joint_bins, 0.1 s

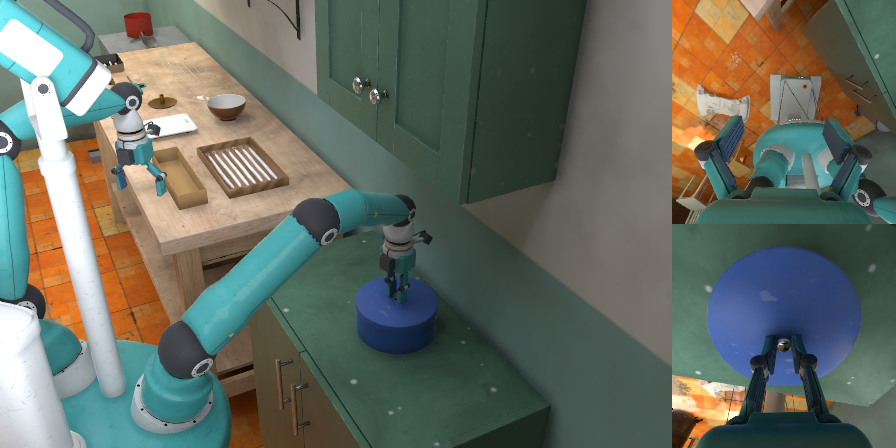R joints 28 37 70 -20 64 8, 517 -486 107, 1 0 -100, -47 -88 0, 20. L joints -26 17 87 -18 85 29, 434 124 330, 0 0 -100, 0 -100 0, 96. Torso joints 523. Camera -766 -787 1111, 80 28 -52, 32 -95 -1

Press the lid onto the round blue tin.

128 129 128 128 127 128 0 128 128 128 128 128 128 255 128
